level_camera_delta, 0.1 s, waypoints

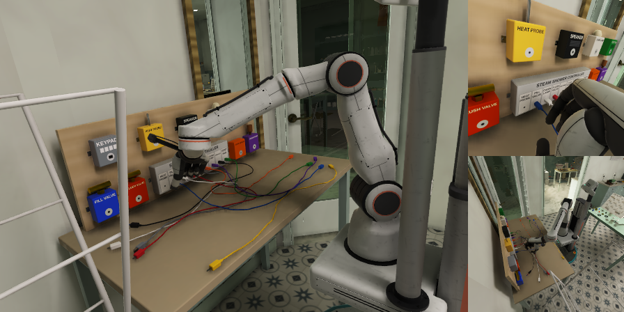R -238 371 950, -42 88 20, 10 -17 98, 16, tips 24 40 155, 24 93 157, 9 62 105, -14 57 94, -31 55 85. Base. Camera 485, -3 30 95, 99 10 0

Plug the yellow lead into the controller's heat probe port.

R508500456497482500499t500500500i500500500m500500500l500500500 B500500500
